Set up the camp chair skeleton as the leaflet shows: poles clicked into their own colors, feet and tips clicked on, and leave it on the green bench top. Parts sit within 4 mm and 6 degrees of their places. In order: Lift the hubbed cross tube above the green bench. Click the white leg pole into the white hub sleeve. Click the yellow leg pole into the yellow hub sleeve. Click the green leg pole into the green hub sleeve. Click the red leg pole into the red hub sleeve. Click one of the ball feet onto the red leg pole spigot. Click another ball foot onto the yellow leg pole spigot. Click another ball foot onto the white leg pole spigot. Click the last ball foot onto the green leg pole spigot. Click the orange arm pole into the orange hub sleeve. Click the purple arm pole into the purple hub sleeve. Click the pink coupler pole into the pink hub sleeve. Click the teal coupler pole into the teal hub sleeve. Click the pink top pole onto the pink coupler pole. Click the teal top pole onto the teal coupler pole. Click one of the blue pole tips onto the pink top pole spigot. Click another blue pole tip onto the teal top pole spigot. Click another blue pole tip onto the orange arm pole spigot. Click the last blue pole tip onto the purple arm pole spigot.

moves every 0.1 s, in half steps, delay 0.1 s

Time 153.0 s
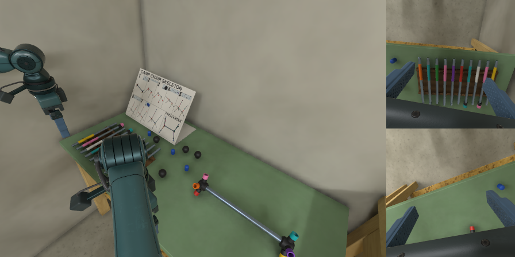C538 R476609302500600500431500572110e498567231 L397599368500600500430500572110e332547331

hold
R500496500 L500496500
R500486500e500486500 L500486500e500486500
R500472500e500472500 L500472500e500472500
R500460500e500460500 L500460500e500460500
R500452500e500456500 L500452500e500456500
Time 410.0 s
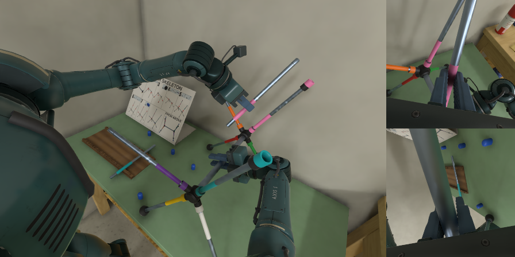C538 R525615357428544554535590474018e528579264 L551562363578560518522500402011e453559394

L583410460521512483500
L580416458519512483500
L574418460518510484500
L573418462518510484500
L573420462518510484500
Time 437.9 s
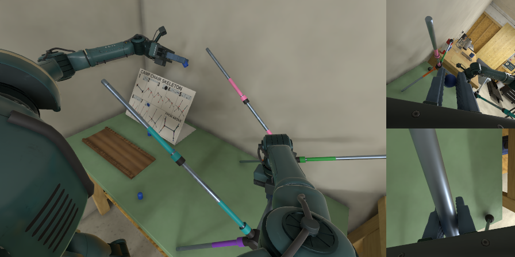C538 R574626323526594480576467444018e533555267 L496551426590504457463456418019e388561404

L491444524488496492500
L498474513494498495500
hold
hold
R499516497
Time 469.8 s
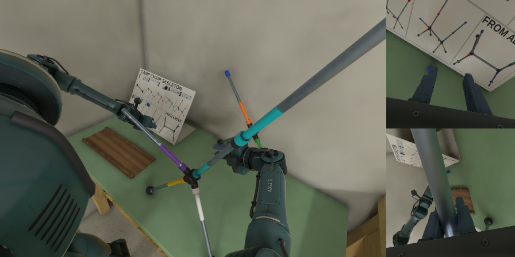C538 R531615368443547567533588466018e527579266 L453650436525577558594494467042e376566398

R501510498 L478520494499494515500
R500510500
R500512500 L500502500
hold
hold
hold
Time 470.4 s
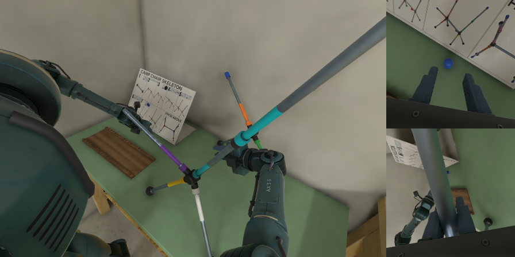C538 R531616368443547567533588466018e526579267 L450652435519579559595500470042e377568398

hold
hold
L499498502
hold
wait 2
L503510508
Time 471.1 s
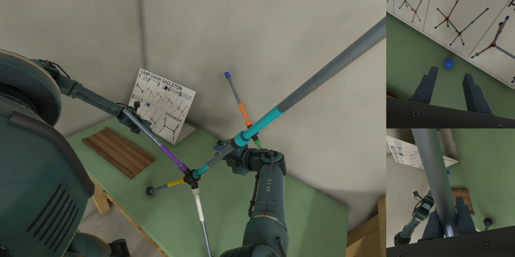C538 R531616368443547567533588466018e526579267 L450652435519579559595500470042e377567398

L505524518
L506540529
L506550538
L507548537
L509538528
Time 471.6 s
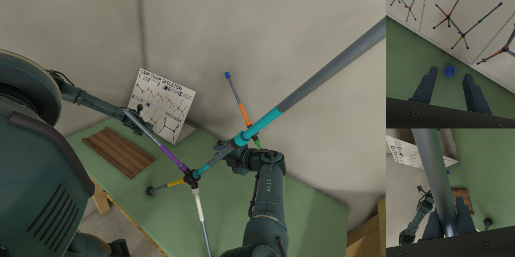C538 R531616368443547567533588466018e526579267 L451661442518579559595500470042e379575397

L507526519
L505516513500500500460
L501506507500500500460
L501502503500500500462
hold
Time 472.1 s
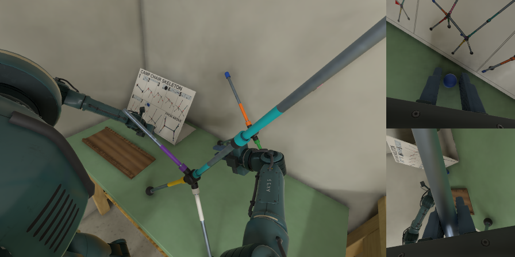C538 R531616368443547567533588466018e526579267 L452666446519579559595500470020e382581395

hold
hold
L500498500
L500486500
L498468499499498502500
L495440491496492500500
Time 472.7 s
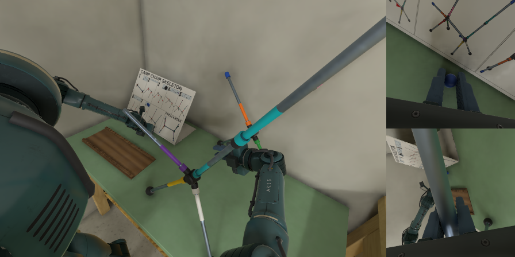C538 R531616368443547567533588466018e526579267 L452663445519579559595500470018e382580396

L492418479491486500500
L483416452481470502500
L473426427471454501500
L466432409463442503500
L463432401459436503500
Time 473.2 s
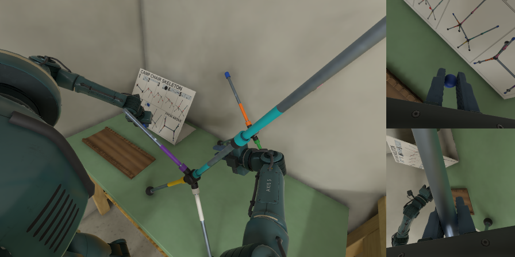C538 R531616368443547567533588466018e526579267 L447642431501589546600498502018e378562400

L463430396459434503500
L464428394459434503500
L466426391456434504500
L467422387454432503500
L476418396457430502500
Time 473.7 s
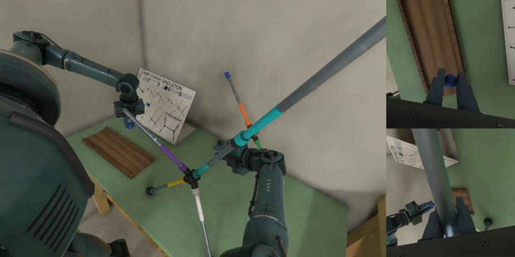C538 R531616368443547567533588466018e526579267 L437622403483599505582511557018e376542400

L490414409457432502500
L515406436457434502500
L538396458457436502500
L552388474457436502500e499506502
L560386482460436501500e502514505
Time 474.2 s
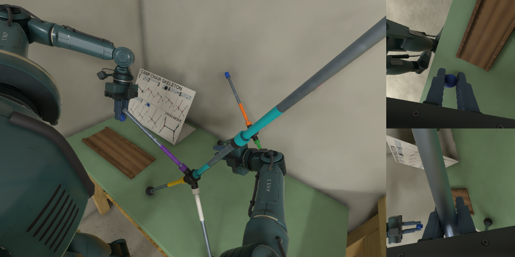C538 R531616368443547567533588466018e526578267 L442596388492592461537539584018e373531397

L564382486460434501500e506518507
L564386486460438501500e508510506
L549410490469452501500e505502503
L533442496478468500500
L518472500487484498500
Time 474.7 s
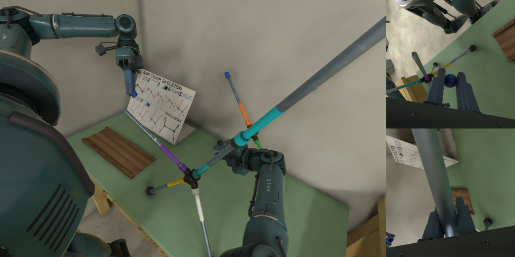C538 R531616368443547567533588466018e526578267 L454573385514578439499562579018e374533398

L506492501496494500500
hold
L502500501
hold
hold
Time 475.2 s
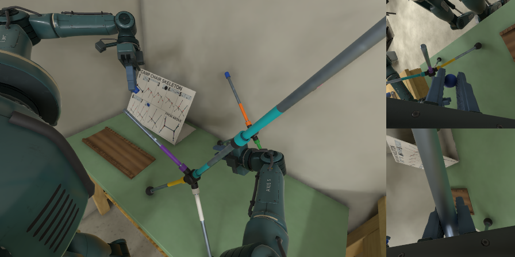C538 R531616368443547567533588466018e526579267 L456570384517576437495565576018e374533398

L496502489
L489502472
L478500448501498498500e467450467
L473500427
L472502420502496501500
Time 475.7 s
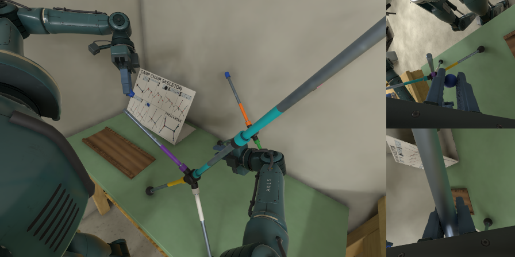C538 R531616368443547567533588466018e526578267 L452570374518576438495564577018e368525392

L479504428
L494508448
L506510469500500500500
L514512485
L518512491
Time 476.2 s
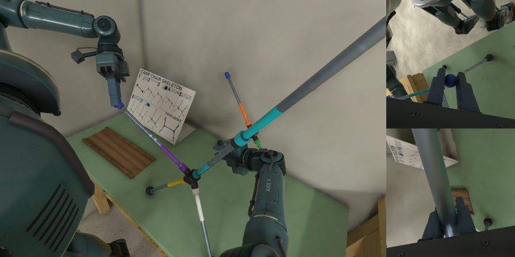C538 R531616368443547567533588466018e526578267 L450572362518577439494563577018e365521388

L513510495
L510506498
hold
hold
hold
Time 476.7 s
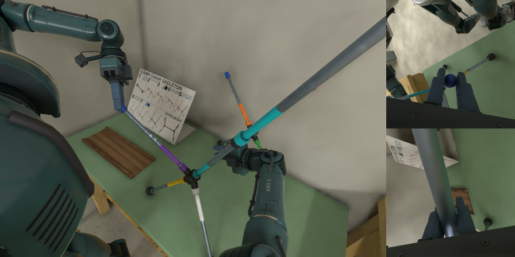C538 R531616368443547567533588466018e526578267 L452574361518576438494564577018e367524391

L507506499
L511508496
L516512494498498499500
L520514492496494500500
R498512499 L522516491489490504500e515514514
L521514492485486508500
